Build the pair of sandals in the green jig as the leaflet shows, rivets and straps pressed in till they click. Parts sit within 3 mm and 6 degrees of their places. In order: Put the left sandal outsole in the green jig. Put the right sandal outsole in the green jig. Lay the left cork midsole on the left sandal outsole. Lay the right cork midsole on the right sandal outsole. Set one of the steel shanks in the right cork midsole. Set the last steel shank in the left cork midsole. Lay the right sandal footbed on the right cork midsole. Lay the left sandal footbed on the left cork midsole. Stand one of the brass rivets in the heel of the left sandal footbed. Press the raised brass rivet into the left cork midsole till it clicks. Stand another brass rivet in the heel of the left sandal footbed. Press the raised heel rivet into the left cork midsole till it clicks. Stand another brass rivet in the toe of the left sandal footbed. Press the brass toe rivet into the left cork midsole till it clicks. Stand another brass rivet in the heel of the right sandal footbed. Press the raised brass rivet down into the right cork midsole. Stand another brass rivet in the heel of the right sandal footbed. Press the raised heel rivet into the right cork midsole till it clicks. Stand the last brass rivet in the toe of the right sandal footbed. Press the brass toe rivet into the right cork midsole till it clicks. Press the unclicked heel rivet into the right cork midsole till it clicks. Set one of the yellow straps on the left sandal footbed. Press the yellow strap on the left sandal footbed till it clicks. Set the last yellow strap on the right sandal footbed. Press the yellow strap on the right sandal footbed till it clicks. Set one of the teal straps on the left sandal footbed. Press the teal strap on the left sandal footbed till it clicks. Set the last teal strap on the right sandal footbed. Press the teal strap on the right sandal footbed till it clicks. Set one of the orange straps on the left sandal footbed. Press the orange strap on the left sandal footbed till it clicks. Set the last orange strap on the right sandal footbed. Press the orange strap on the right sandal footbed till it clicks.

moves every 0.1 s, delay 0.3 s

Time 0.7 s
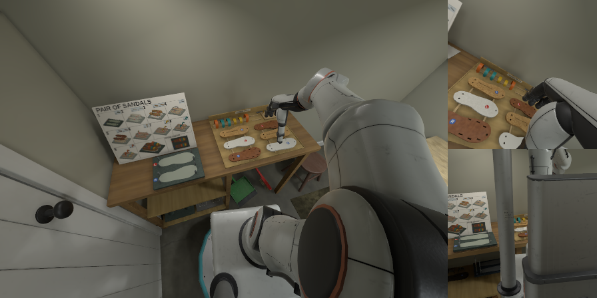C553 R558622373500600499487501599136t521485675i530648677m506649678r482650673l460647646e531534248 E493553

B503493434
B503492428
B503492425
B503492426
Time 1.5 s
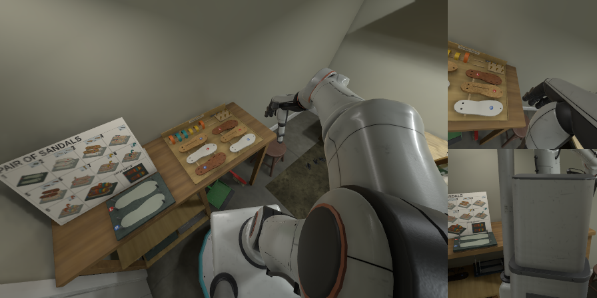C553 R558622373500600499487501599136t521485675i530648677m506649678r482650673l460647646e531534248 E493553

B502496454
B501497466
B501498479
hold
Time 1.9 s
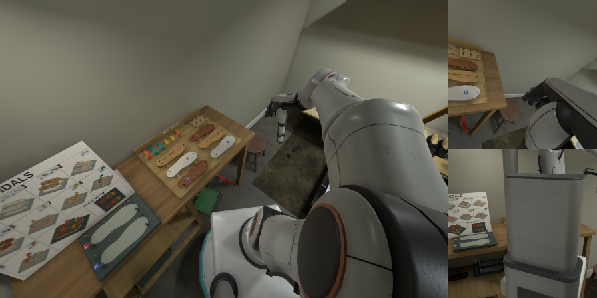C553 R558622373499600499487501599136t521484675i530648677m506649678r482650673l460647646e530534248 E493553

hold
hold
hold
hold
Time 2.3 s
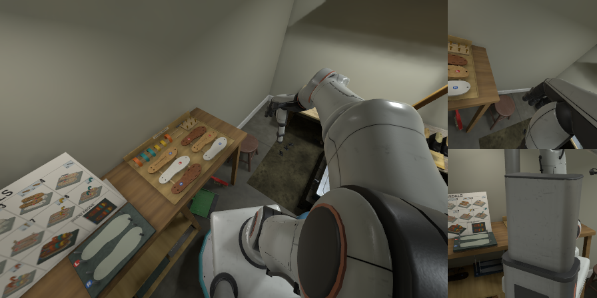C553 R558622373499600499487501599136t521484675i530648677m506649678r482650673l460647646e530534248 E493553

E508499
E530496
E563491
E596486
E619483
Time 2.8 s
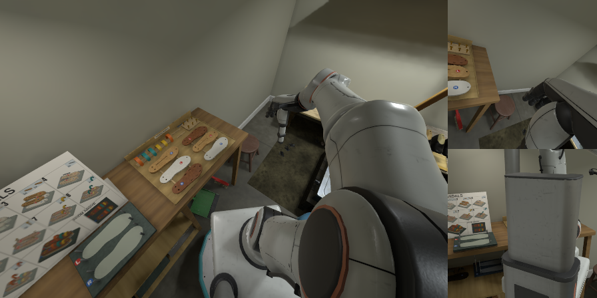C553 R560622372500600499489501599136t521484675i530648677m506649678r482650673l460647646e531534247 E494553

E628482
E622483
E600486
E566491
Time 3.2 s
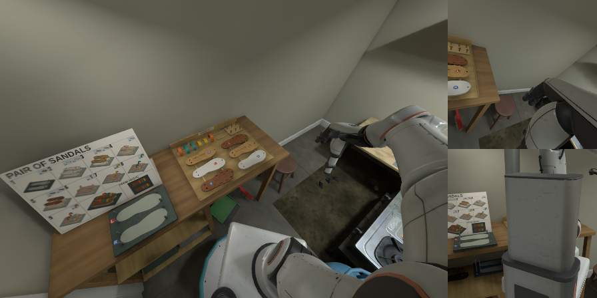C549 R619624329499600499536501593136t521484675i530648677m506649678r482650673l460647646e535535232 E522549

hold
hold
hold
hold
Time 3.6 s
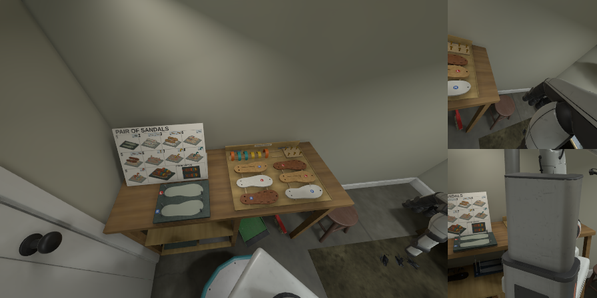C546 R645625282499600500566501575136t521484675i530648677m506649678r482650673l460647646e533536220 E542546

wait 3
Ri499500500m500496500
Ri497500500m500472496r500482502l500495503
Ri494500500m501433475r500445491l503462510
Ri493500499m502422441r502413454l509421491
Rm503445436r504428429l510415450
